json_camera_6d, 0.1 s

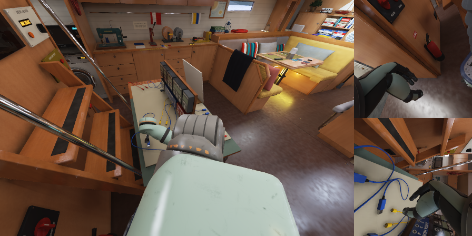R -159 37 735, 33 17 93, -83 -41 37, 12, tips 13 22 105, 13 56 105, 5 37 62. L -238 882 346, -3 71 71, 91 32 -28, 22, tips 12 -22 104, 18 -57 105, 4 -57 105. Base. Head -75 44. Camera 1485, 3 -71 -71
{"right": {"position": [-0.159, 0.037, 0.735], "rotation": [-0.446, 0.895, 0.000, -0.830, -0.413, 0.374], "gripper": 0.012, "thumb": [0.013, 0.022, 0.105], "index": [0.013, 0.056, 0.105], "middle": [0.005, 0.037, 0.062]}, "left": {"position": [-0.238, 0.882, 0.346], "rotation": [0.421, -0.633, 0.650, 0.906, 0.320, -0.276], "gripper": 0.022, "thumb": [0.012, -0.022, 0.104], "index": [0.018, -0.057, 0.105], "middle": [0.004, -0.057, 0.105]}, "base": [0.000, 0.000, 0.000], "head": [-1.310, 0.776]}

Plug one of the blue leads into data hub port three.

{"right": {"position": [-0.153, 0.038, 0.746], "rotation": [-0.589, 0.802, 0.100, -0.658, -0.548, 0.517], "gripper": 0.012, "thumb": [0.013, 0.022, 0.105], "index": [0.013, 0.057, 0.106], "middle": [0.005, 0.037, 0.062]}, "left": {"position": [-0.238, 0.882, 0.346], "rotation": [0.421, -0.633, 0.650, 0.906, 0.319, -0.277], "gripper": 0.023, "thumb": [0.012, -0.022, 0.104], "index": [0.018, -0.058, 0.105], "middle": [0.004, -0.057, 0.106]}, "base": [0.000, 0.000, 0.000], "head": [-1.310, 0.776]}
